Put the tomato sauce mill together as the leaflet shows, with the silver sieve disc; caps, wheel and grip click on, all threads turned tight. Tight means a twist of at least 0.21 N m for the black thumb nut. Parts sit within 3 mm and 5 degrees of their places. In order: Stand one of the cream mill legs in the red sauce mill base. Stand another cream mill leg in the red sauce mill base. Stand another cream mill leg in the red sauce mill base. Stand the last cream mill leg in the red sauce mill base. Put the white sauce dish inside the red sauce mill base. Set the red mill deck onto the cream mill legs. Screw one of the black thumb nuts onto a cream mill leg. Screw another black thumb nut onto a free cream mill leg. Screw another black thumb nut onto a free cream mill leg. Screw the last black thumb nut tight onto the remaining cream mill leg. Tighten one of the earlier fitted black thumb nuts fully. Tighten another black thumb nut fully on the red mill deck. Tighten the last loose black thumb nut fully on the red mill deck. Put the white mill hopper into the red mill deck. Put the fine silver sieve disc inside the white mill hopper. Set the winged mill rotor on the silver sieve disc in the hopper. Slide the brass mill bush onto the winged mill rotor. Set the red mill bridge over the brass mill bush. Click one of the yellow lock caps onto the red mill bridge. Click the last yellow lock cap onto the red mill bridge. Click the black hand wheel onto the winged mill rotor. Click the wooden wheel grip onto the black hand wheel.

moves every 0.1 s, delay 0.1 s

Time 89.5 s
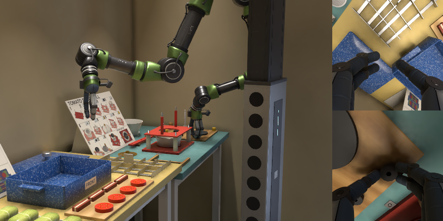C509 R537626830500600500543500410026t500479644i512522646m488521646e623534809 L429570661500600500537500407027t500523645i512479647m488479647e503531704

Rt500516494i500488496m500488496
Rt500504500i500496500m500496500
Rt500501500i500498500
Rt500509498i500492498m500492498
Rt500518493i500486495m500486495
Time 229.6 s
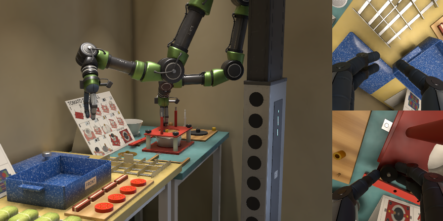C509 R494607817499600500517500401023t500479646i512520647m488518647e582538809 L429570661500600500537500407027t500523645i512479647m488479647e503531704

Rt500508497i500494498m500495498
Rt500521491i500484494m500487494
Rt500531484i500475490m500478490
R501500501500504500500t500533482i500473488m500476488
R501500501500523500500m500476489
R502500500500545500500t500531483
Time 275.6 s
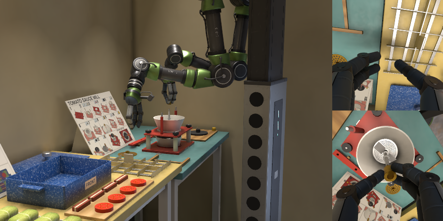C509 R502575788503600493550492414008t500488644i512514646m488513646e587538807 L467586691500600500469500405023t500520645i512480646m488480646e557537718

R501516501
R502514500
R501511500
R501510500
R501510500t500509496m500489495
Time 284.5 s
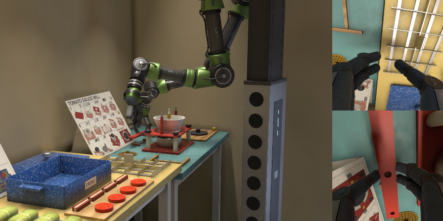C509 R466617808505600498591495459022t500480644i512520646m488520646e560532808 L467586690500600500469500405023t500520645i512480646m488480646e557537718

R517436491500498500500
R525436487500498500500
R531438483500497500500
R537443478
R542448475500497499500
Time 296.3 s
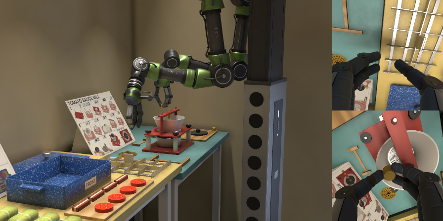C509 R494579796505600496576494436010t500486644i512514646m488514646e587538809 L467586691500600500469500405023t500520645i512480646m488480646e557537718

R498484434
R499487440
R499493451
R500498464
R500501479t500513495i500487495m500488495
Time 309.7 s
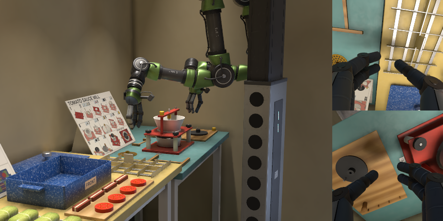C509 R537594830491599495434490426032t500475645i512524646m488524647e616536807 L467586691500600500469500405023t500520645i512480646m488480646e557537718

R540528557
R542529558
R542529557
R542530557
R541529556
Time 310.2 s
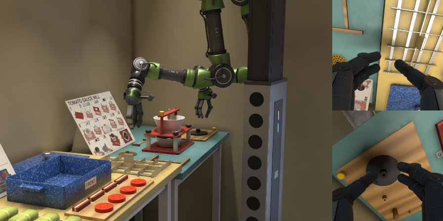C509 R553605853494600493428491431032t500475645i512524646m488524647e614536797 L467585691500600500469500405023t500520645i512480646m488480646e557537718

R539528554
R534524547502500499500
R527520538
R519513527
R511507515
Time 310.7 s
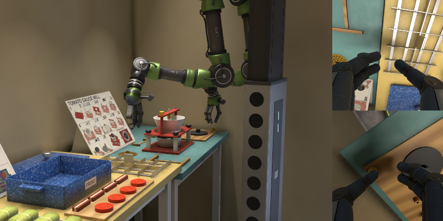C509 R565615871494600494428492431032t500475645i512524646m488524647e607537796 L467586691500600500469500405023t500520645i512480646m488480646e557537718

hold
hold
hold
hold
hold
hold
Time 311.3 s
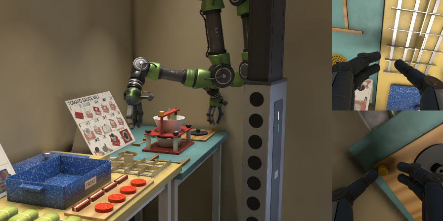C509 R568617875495600495428493431032t500475645i512524646m488524647e605537796 L467585691500600500469500405023t500520645i512480646m488480646e557537718

R500500499
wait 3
R500500505500506500500
R500499510500512500500
R499499514500516500500
R499499514500517500500
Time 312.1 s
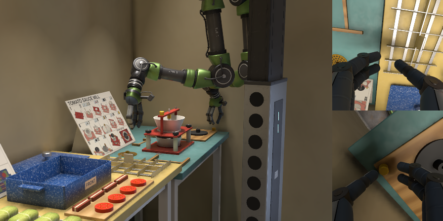C509 R568617877494600496422493438032t500475645i512524646m488524647e603538799 L467585691500600500469500405023t500520645i512480646m488480646e557537718

R500499510500512500500
R500499505500507500500
R501499501
hold
hold
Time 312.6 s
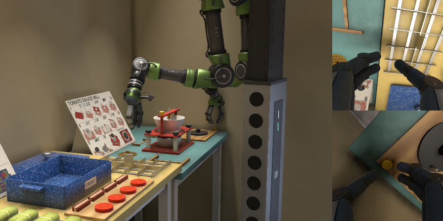C509 R567617879494600496415493447032t500475645i512524646m488524647e601538802 L467585691500600500469500405023t500520645i512480646m488480646e557537718

hold
R501506500
R501513500
R501520500
R501522500t500503500i500497500m500497499
R501520500i500498500m500496499
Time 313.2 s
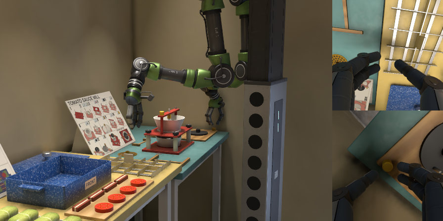C509 R568621880494600496415493447032t500475645i512524646m488524647e600538803 L467585691500600500469500405023t500520645i512480646m488480646e557537718

R501517499i500497500m500497500
R501511499t500504499i500497499m500496499
Rt500509497i500492498m500493498
Rt500499500i500499500m500501500
Rt500501501i500498501m500498501
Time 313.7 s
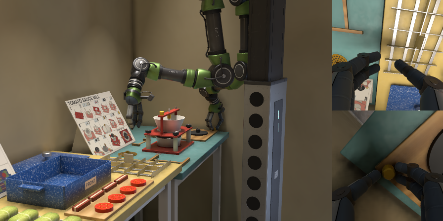C509 R568626880494600496415493447018t500483644i512518645m488517645e599538804 L467585691500600500469500405023t500520645i512480646m488480646e557537718

Rt500500502i500498501m500498501
hold
Rt500504500i500496500m500496500
Rt500505500i500496500m500496500
Rt500499500i500496500m500496500
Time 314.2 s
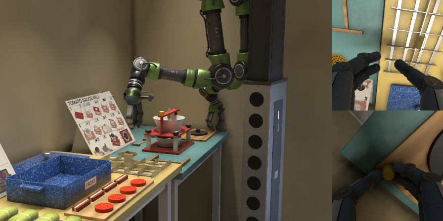C509 R568626880494600496415493447016t500483645i512516646m488516646e599538804 L467585691500600500469500405023t500520645i512480646m488480646e557537718

Rt500503499i500498499m500498499
Rt500509496i500494497m500494497
Rt500516493i500491496m500491496
Rt500516493i500489496m500489496
hold
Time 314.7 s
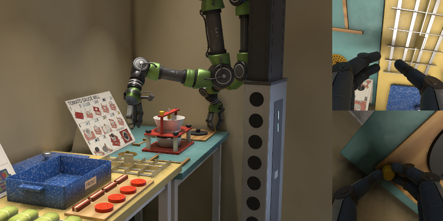C509 R568626879494600496415493447012t500485645i512514646m488514646e599538804 L467586691500600500469500405023t500520645i512480646m488480646e557537718

Rt500513495i500489496m500489496
hold
hold
R500492498
R498484496500499500500
R491477488500496500500
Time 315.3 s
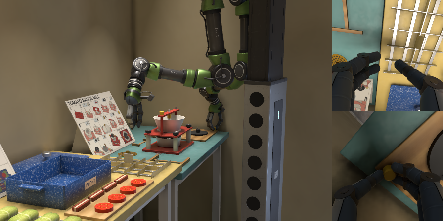C509 R568626879494600496415493447011t500486644i512514646m488514646e599538804 L467585691500600500469500405023t500520645i512480646m488480646e557537718

R483473480500492500500
R475469470500487500500
R469465462500483500500
R465464458500480501500
R464464456500477501500
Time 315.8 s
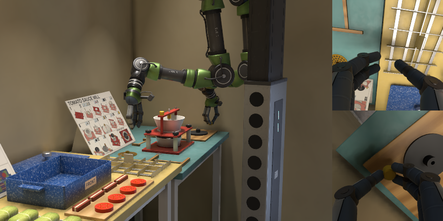C509 R559614869495600496424494435011t500486644i512514646m488514646e607537799 L467586691500600500469500405023t500520645i512480646m488480646e557537718

R465466457499476501500
R466467459499475500500
R467469460499475500500
R468470461499475500500
R468471462499475501500
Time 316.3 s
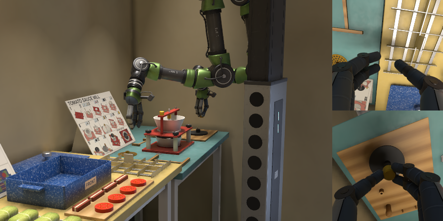C509 R547601854497600495446494416011t500486644i512514646m488514646e614536800 L467586691500600500469500405023t500520645i512480646m488480646e557537718

R469472462499476501500
R468472462499476501500
R468472461499476500500
R466471460500475500500
R466471459500475500500
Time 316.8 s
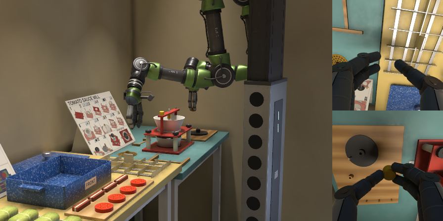C509 R534590839499600494478493403011t500486644i512514646m488514646e615536807 L467585691500600500469500405023t500520645i512480646m488480646e557537718

R463469457499475501500
R462469455499477500500
R463471455499479500500
R465474457499482500500
R472482464499487500500
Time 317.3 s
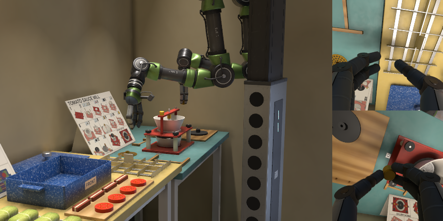C509 R519578822501600494511494401011t500486644i512514646m488514646e605538811 L467586691500600500469500405023t500520645i512480646m488480646e557537718

R478489472499491501500
R488495483
hold
hold
hold
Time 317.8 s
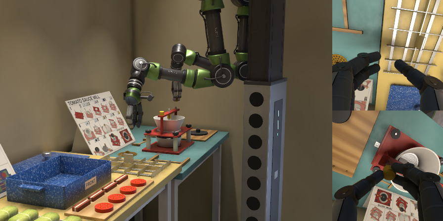C509 R510573811502600493524493403011t500486644i512514646m488514646e596539811 L467586691500600500469500405023t500520645i512480646m488480646e557537718

R501500500t500512495i500488495m500488495
hold
hold
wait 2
R502500501
hold
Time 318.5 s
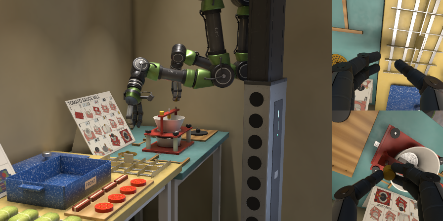C509 R510574811501600493524493403011t500486644i512514646m488514646e596539811 L467586691500600500469500405023t500520645i512480646m488480646e557537718

hold
hold
R501507500
R501514500
R502519500
R502518500
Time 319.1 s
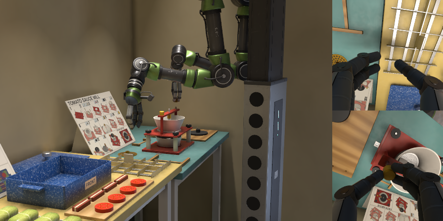C509 R510576811501600493524493403011t500486644i512514646m488514646e597539811 L467586691500600500469500405023t500520645i512480646m488480646e557537718

R502515500
R502511500
R501510500
R501509500
R501507500
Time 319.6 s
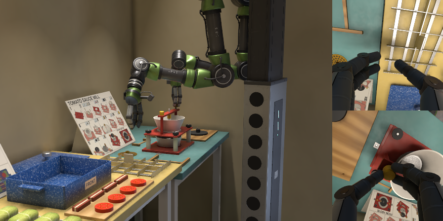C509 R511582811501600493524493403011t500486644i512514646m488514646e598539811 L467586691500600500469500405023t500520645i512480646m488480646e557537718

hold
hold
hold
hold
Rt500506498i500494498m500494498
Rt500501500i500499500m500499500
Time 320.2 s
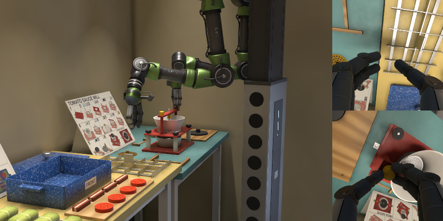C509 R511583811501600493524493403011t500486644i512514646m488514646e598539811 L467586691500600500469500405023t500520645i512480646m488480646e557537718

Rt500499500i500502500m500502500
Rt500498500i500503500m500503500
Rt500497500i500504500m500504500
Rt500493500i500507500m500507500
Rt500493500i500507500m500508500
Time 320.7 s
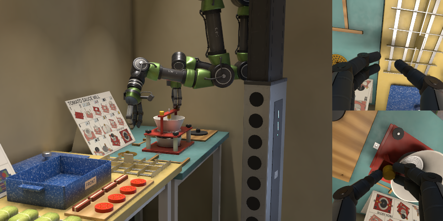C509 R511583811501600493524493403018t500482645i512518646m488517646e598539811 L467586691500600500469500405023t500520645i512480646m488480646e557537718

Rm500506500
Rt500497501
Rm500501501
R501499500
R501498500t500499500
R501494500
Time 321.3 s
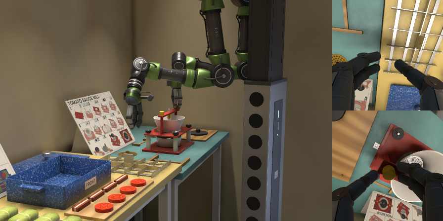C509 R511583811501600493524493403032t500476646i512524646m488524647e598539811 L467586691500600500469500405023t500520645i512480646m488480646e557537718

R501489500
R501486497502499500500
R502485493503500500500
R504488488505500501500
R505493483506500501500
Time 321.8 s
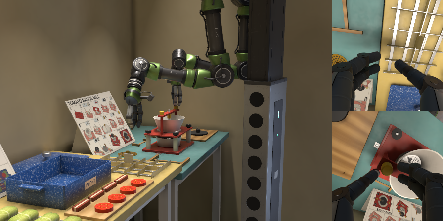C509 R511579810501600495524495403032t500475645i512524646m488524647e598539811 L467586691500600500469500405023t500520645i512480646m488480646e557537718

R506498482505500501500
R505501485
R503504490
R502508495
R501511498
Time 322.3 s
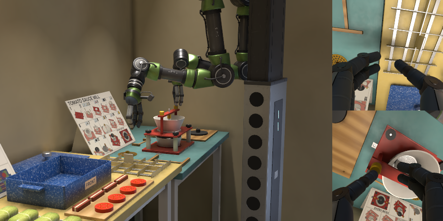C509 R512579804500600500524500403032t500475645i512524646m488524647e598539812 L467586691500600500469500405023t500520645i512480646m488480646e557537718

R501512500
R502515500
R502517499
R502519499t500499502
R502520499
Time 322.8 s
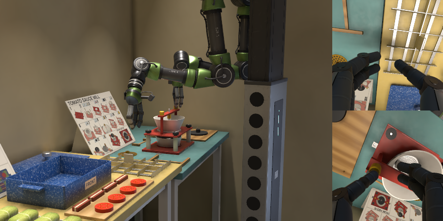C509 R512580804499600503523503403031t500476643i512524646m488524647e598538812 L467585690500600500469500405023t500520645i512480646m488480646e557537718

R502520499
Rt500498504
R502518499
R502513499
R502509500t500497505
